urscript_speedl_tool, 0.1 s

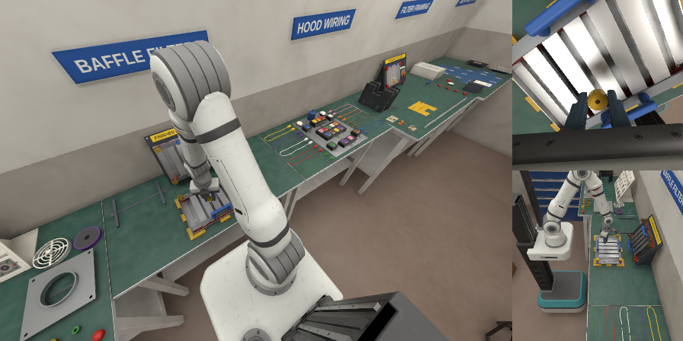R -209 677 400, 0 100 1, 99 0 13, 26. Base. Camera 769, 0 77 64, 100 0 0

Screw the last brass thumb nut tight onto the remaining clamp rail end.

speedl(in_tool([-0.177, -0.132, -0.002, 0.01, -0.07, -0.70]), a=5)
rq_move(208)
set_base([0.000, 0.000, 0.00])
